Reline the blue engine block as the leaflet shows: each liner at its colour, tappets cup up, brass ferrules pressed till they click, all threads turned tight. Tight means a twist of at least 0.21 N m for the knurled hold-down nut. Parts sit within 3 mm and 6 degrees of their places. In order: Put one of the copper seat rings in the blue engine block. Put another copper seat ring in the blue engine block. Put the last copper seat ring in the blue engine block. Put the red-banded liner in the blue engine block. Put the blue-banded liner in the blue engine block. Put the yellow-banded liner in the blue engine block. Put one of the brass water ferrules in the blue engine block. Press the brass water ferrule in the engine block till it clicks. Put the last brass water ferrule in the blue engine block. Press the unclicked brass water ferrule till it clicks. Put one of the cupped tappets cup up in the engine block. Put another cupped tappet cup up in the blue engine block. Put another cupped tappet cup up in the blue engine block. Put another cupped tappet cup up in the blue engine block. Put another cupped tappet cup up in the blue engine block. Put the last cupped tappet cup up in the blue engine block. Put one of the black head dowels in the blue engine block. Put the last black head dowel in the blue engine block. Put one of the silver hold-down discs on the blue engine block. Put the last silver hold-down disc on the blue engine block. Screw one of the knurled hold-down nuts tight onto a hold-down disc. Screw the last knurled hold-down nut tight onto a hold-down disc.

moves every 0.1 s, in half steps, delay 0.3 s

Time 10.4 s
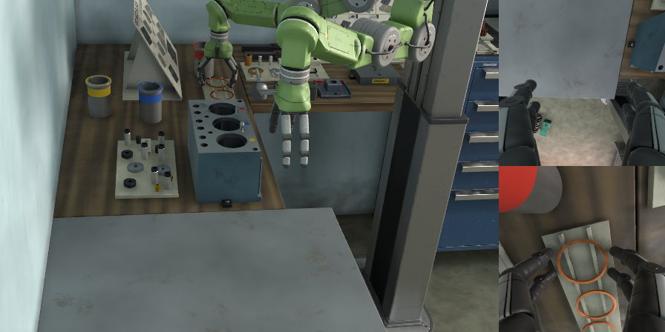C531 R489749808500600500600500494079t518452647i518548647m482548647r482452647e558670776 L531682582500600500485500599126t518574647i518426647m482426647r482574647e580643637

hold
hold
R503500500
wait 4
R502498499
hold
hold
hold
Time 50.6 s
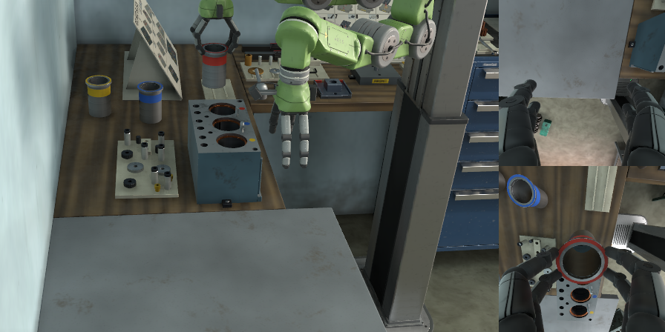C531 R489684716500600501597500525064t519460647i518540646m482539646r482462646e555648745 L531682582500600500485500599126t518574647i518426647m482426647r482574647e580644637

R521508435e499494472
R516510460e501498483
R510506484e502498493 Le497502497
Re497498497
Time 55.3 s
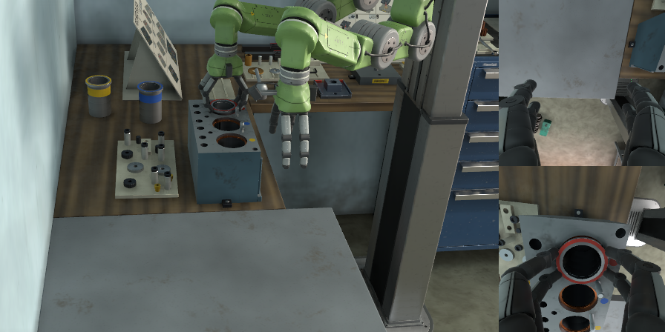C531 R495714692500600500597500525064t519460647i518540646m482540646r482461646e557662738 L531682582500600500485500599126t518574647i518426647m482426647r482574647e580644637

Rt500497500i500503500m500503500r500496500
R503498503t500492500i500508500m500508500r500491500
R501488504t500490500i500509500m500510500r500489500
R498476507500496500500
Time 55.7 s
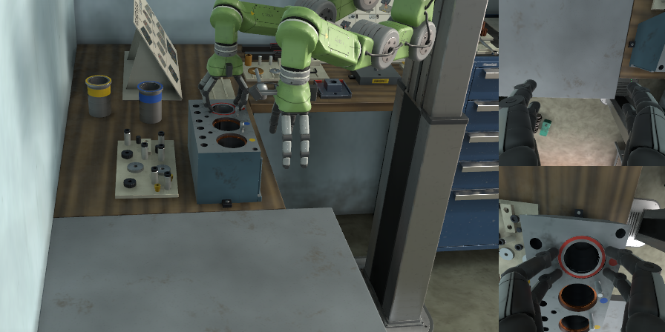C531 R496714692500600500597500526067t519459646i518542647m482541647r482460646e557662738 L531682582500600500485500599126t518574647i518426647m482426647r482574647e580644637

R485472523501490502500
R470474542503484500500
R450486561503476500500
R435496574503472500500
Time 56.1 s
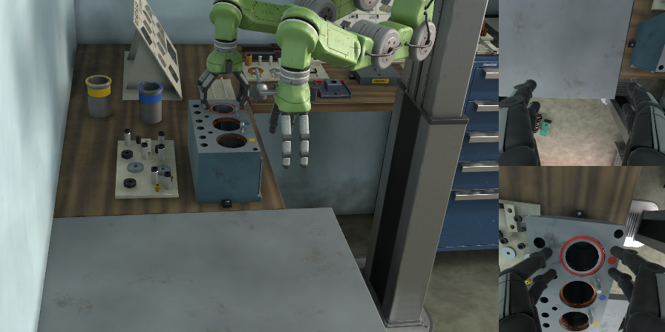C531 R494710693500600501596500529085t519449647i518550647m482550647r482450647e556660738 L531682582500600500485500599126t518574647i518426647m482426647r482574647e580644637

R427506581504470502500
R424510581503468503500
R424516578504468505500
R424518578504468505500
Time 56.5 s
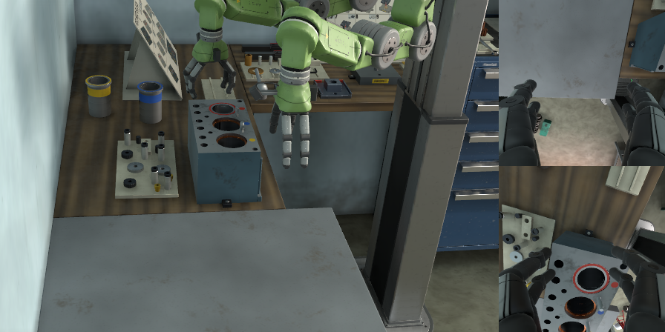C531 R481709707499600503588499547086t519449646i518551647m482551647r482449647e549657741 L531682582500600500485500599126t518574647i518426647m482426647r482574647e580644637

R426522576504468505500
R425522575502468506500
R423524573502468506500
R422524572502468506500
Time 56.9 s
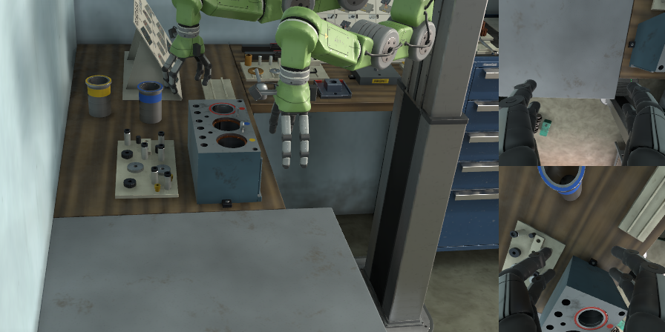C531 R464713723497600505575499566086t519449646i518551647m482551647r482449647e539654745 L531682582500600500485500599126t518574647i518426647m482426647r482574647e580644637

R425524566502470506500
R433522557501474504500
R451516542500480506500
R471510527500486506500
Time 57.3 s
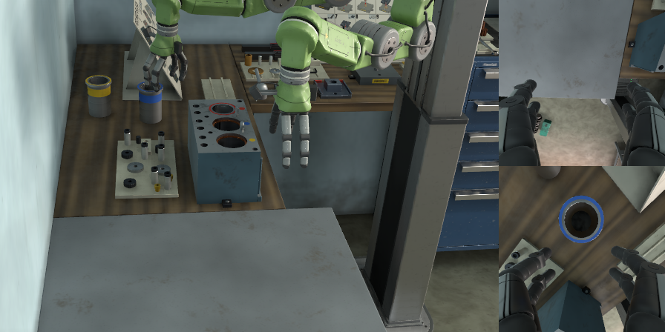C531 R448719738494600505558499582086t519449646i518551647m482551647r482449647e527650750 L531682582500600500485500599126t518574647i518426647m482426647r482574647e580644637

R488504513
R498500504
hold
hold
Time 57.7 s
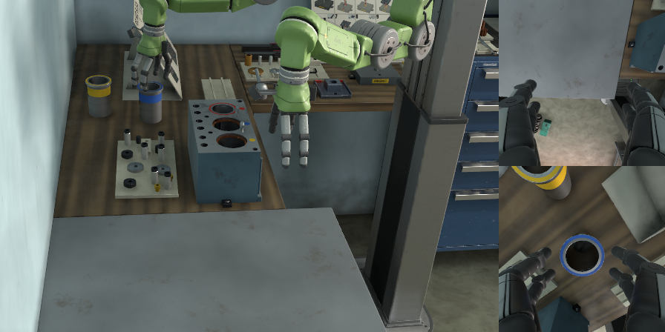C531 R440722744492600505548500587086t519449646i518551647m482551647r482449647e521647752 L531682582500600500485500599126t518574647i518426647m482426647r482574647e580644637

hold
R501498502
R501502502
R503508500
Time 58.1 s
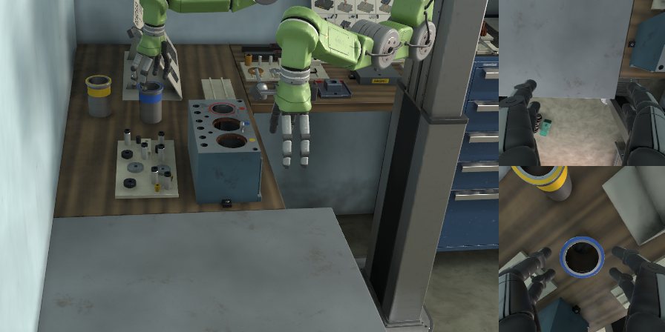C531 R440722744491600505549500587086t519449646i518551647m482551647r482449647e521647752 L531682582500600500485500599126t518574647i518426647m482426647r482574647e580644637

R504516499
R504520499
R504518502
R503514503
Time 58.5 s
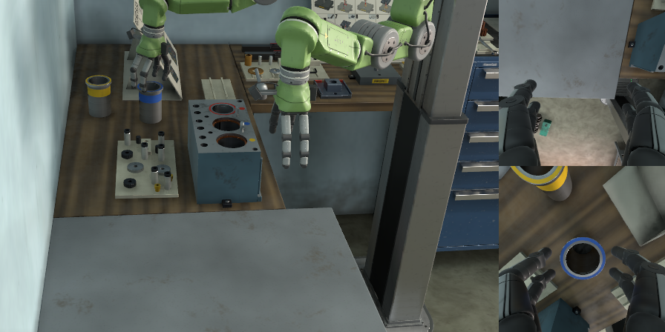C531 R439724744491600505549500587086t519449646i518551647m482551647r482449647e521648752 L531682582500600500485500599126t518574647i518426647m482426647r482574647e580644637

R501508502
hold
hold
hold
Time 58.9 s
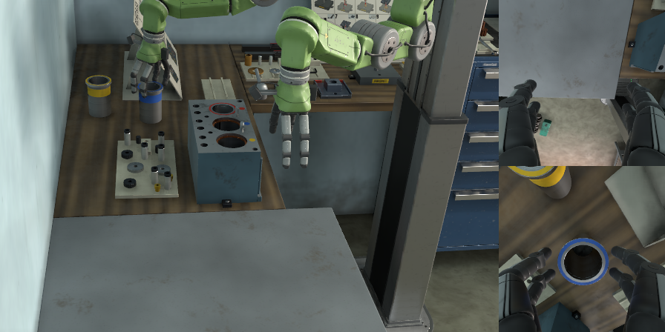C531 R439727744491600505549500587086t519449646i518551647m482551647r482449647e520648752 L531682582500600500485500599126t518574647i518426647m482426647r482574647e580644637

Rt499508500i500494500m500495500r500506500
R504498502500498500500t499514500i500489500m500489500r500511500
Ri500488500m500488500r500512500
Ri500490500m500489500r500510500
Rt500498500i500501500m500501500r500505500
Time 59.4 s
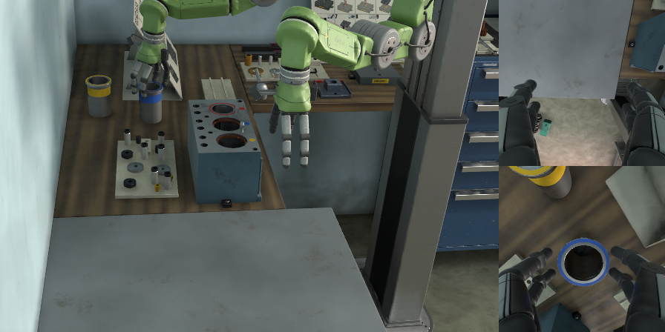C531 R439727744491600505548500588075t518455647i518546647m482547647r482454647e520648752 L531682582500600500485500599126t518574647i518426647m482426647r482574647e580644637

Rt500502500i500496500m500496500r500504500
Rt500510498i500485498m500486498r500514498
Rt500517497i500474496m500474496r500524495
Rt500518497i500472495m500472495r500526494
R503494503
R503482500
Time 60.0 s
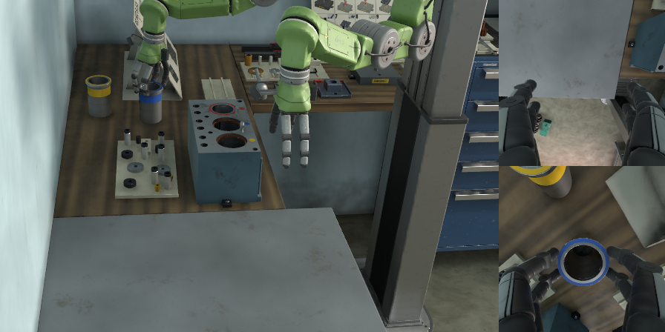C531 R440727744491600505548500588065t518461646i518542647m482543647r482462646e520649752 L531682582500600500485500599126t518574647i518426647m482426647r482574647e580644637

R503468497501502502500t500517497
R504444480501508502500
R507428462500514500500
R513414439500516500500e500464469
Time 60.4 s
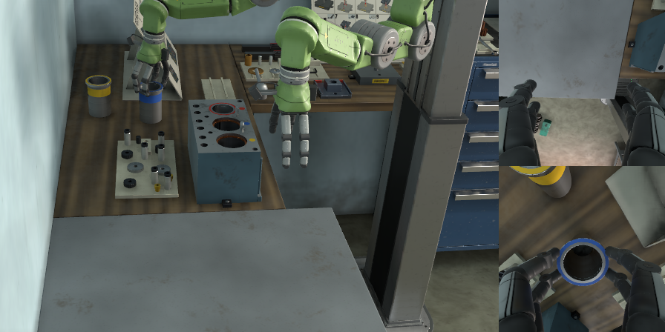C531 R440726744492600505548500588063t518462646i518541647m482541647r482462646e521649752 L531682582500600500485500599126t518574647i518426647m482426647r482574647e580644637

R518414422500518500500
R523420412500520500500
R526430410500520500500
R528432410500520500500
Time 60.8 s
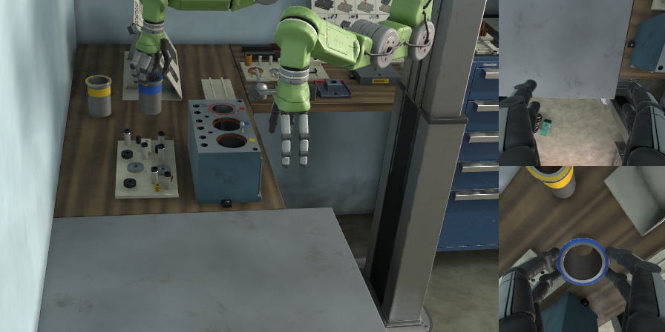C531 R441712734492599506556500583063t519461646i518541647m482541647r482462646e523643746 L531682582500600500485500599126t518574647i518426647m482426647r482574647e580644637

R531434410500520500500
R538438412500520500500
R545442414500520500500
R552446413500520500500
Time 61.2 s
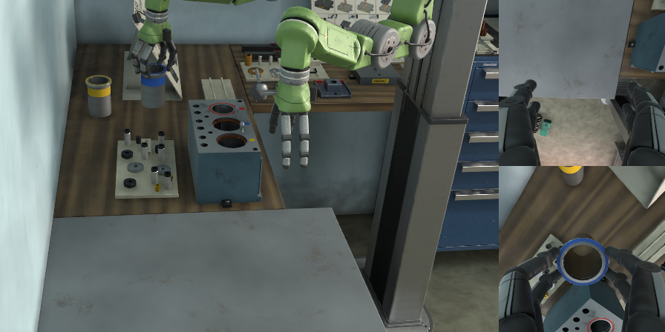C531 R446699715492599507568500573063t519461646i518541647m482541647r482462646e524638736 L531683582500600500485500599126t518574647i518426647m482426647r482574647e580644637

R556448415499518498500
R565456419499518498500
R571464423500520500500
R581474428500520500500
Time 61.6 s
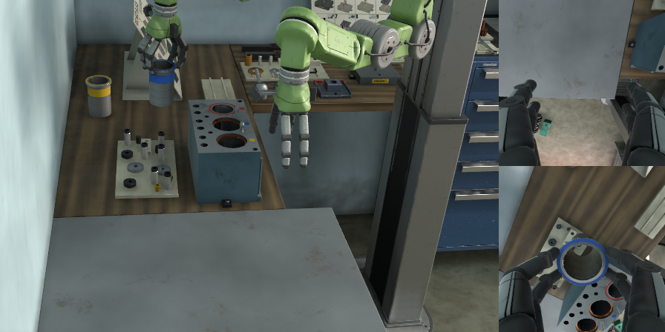C531 R456689696493599508578500563063t519461646i518541647m482541647r482462646e528634727 L531682582500600500485500599126t518574647i518426647m482426647r482574647e580644637

R589480435500520500500
R597492444499520498500
R600502454499520498500
R596512468500518497500
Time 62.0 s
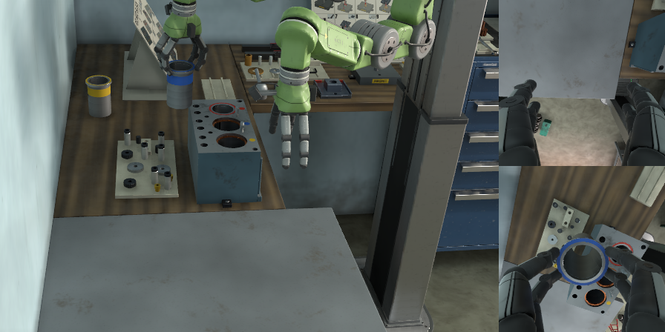C531 R471683680494599509586500551063t519461646i518541647m482541647r482462646e537634720 L531683581500600500485500599126t518574647i518426647m482426647r482574647e580644637

R587516478502514499500
R567516490500512500500
R546512498500508500500
R521504503
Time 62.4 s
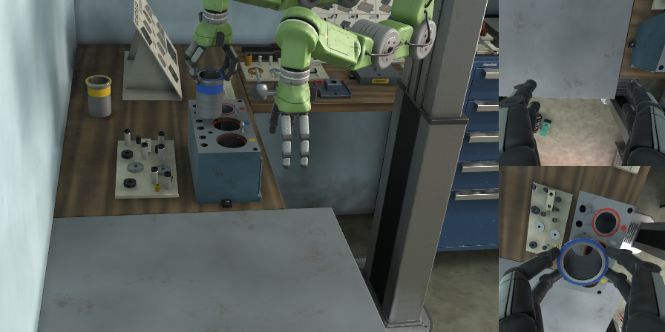C531 R491685670496599509592500538063t519461646i518541647m482541647r482462646e548640719 L531682582500600500485500599126t518574647i518426647m482426647r482574647e580644637

R508498503
hold
hold
R504500502
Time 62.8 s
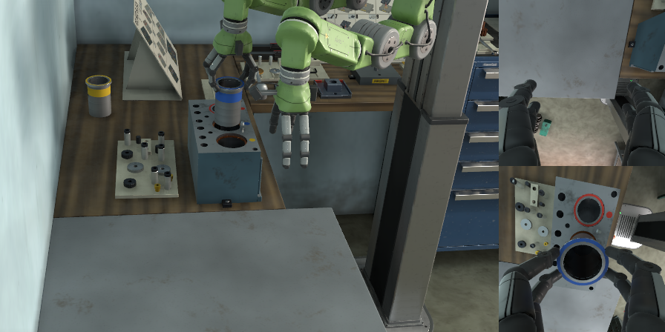C531 R499688669496599510594501534063t519461646i518541647m482541647r482462646e552643720 L531682582500600500485500599126t518574647i518426647m482426647r482574647e580644637

R504504502
R504502502
hold
hold
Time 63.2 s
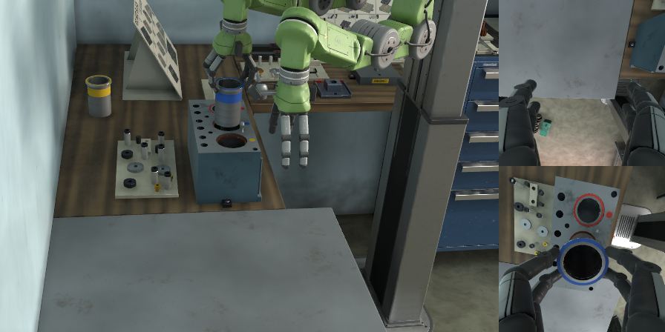C531 R499689669496599510594500534063t519461646i518541647m482541647r482462646e552644719 L531682582500600500485500599126t518574647i518426647m482426647r482574647e580644637

hold
R503498503i501474495m501474495r501525495
R503502503i501474495m501474495r501525495
R503504503i501474495m501474495r501525495
R503504503i501474495m501474495r501525495
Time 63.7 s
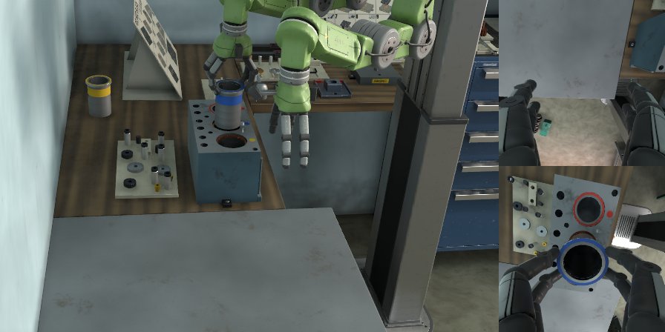C531 R499689669496599510594500534063t519461646i518541647m482541647r482462646e552644719 L531682582500600500485500599126t518574647i518426647m482426647r482574647e580644637

R503504503i501474495m501474495r501525495
R503502503i501474495m501474495r501525495
R503498503i502474495m502474495r502525495
R503496503i502474495m502474495r502525494
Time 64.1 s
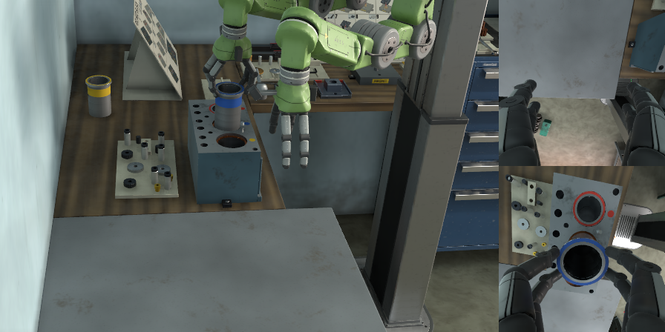C531 R499692669496599510594500534063t519461646i518541647m482541647r482462646e552646720 L531682582500600500485500599126t518574647i518426647m482426647r482574647e580644637

Ri502474495m502474495r502525494
Ri502474495m502474495r502525494
R504496502i502474495m502474495r502525494
R504510502i502474495m502474495r502525494
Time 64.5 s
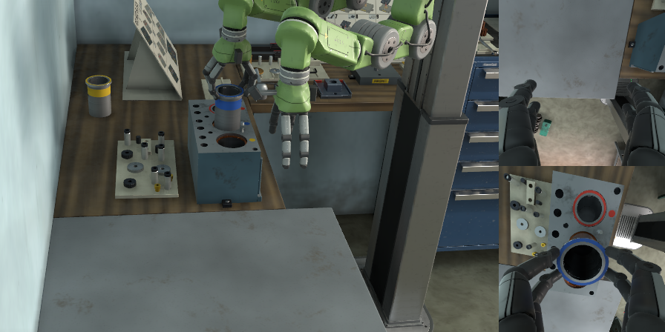C531 R499693669496599510594500534063t519461646i518541647m482541647r482462646e552646720 L531682582500600500485500599126t518574647i518426647m482426647r482574647e580644637

R503528503i502474495m502474495r502525494
R502546506i502474495m502474495r502525495
R502558506i502474495m502474495r502525494
R504562505i502474495m502474495r502525494
R504556505i502474495m502474495r502525494
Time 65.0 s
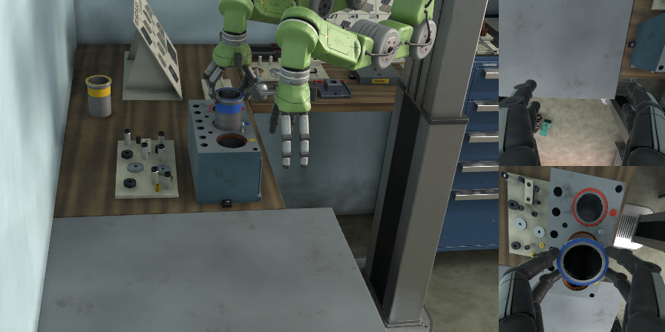C531 R499698669496599510594500534063t519461646i518541647m482541647r482462646e552650720 L531682582500600500485500599126t518574647i518426647m482426647r482574647e580644637

R504540505i502474495m502474495r502525495
R503524503i502474495m502474495r502525495
R503506503i502474495m502474495r502525495
Ri502474495m502474495r502525494
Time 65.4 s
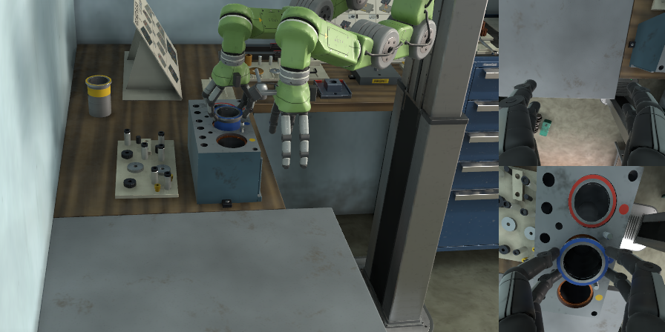C531 R499711669496599510594500534063t519461646i518541647m482541647r482462646e553657721 L531682582500600500485500599126t518574647i518426647m482426647r482574647e580644637

R503496503i502474495m502474495r502525494
Ri502474495m502474495r502525494
R503500503500500500500t499513498i502480497m502480497r502519497
Rt500504499i501493499m501493499r501507499
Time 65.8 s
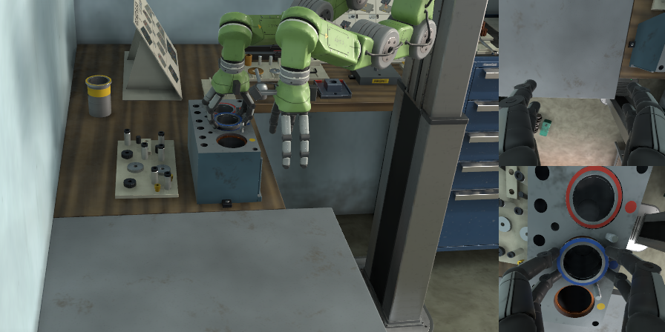C531 R499713669496599510594500534063t519461646i518541647m482541647r482462646e553658721 L531682582500600500485500599126t518574647i518426647m482426647r482574647e580644637

Rt500499500i500501500m500501500r500499500
R503498503t500499500r500499500
Rt500499500i500502500m500502500r500499500
Rt500495500i500504500m500505500r500495500
R503496503t500490500i500510500m500510500r500489500
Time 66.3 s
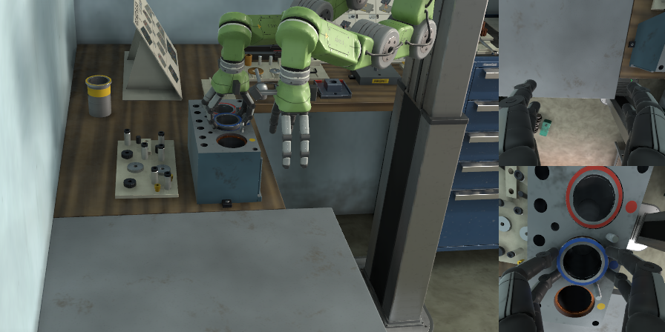C531 R499713669497600509594500534065t519460646i518542647m482541646r482461646e552658721 L531682582500600500485500599126t518574647i518426647m482426647r482574647e580644637

R503486503t500490500r500489500
R503474503i500506500m500505500
R502462509i500502500m500502500
R499456517499500498500
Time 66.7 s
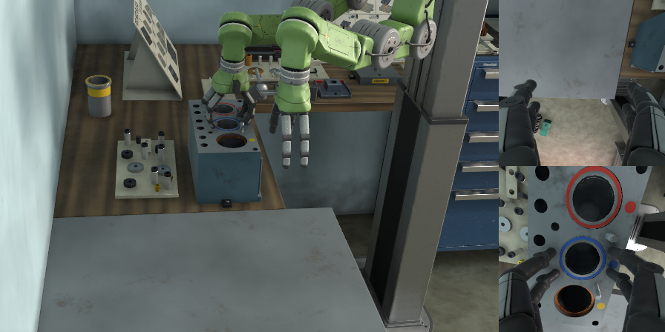C531 R499712669496599510594500534081t519452647i518549647m482549647r482453647e553657721 L531682582500600500485500599126t518574647i518426647m482426647r482574647e580644637

R493458541496500498500
R485464565496500498500
R477478588495500497500
R471490598495500497500
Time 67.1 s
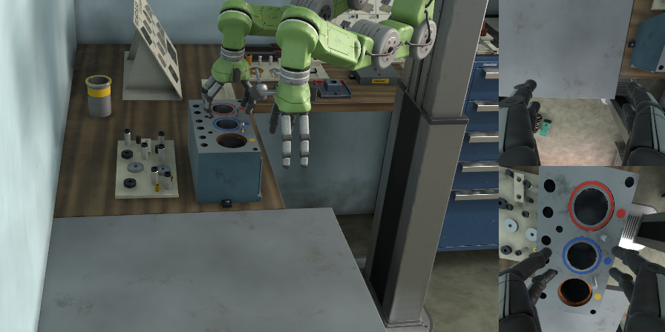C531 R498704673497600508594500534086t519449646i518551647m482551647r482449646e553655723 L531683581500600500485500599126t518574647i518426647m482426647r482574647e580644637

R469502603495500497500
R471508601496502498500
R473510594496502498500
R478506582496500498500
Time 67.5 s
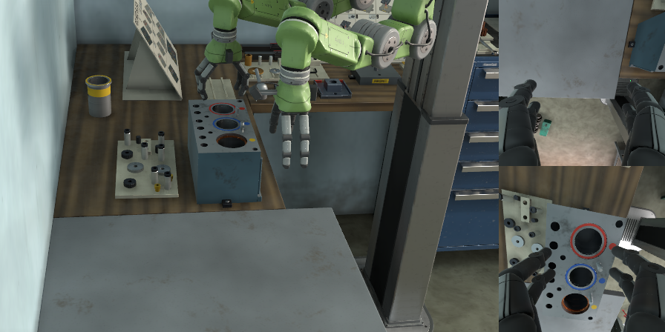C531 R492702692498600503594500534086t519449646i518551647m482551647r482449646e553656735 L531682582500600500485500599126t518574647i518426647m482426647r482574647e580644637

R484500561
R491498542499500498500
R495496522
hold
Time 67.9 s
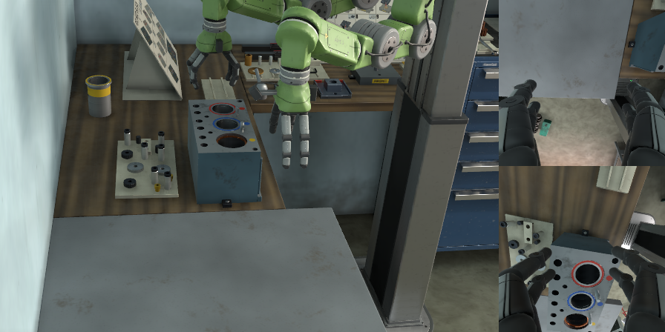C531 R486703709500600500594500534086t519449646i518551647m482551647r482449646e554658743 L531682582500600500485500599126t518574647i518426647m482426647r482574647e580644637

hold
hold
B502500504
B508499516
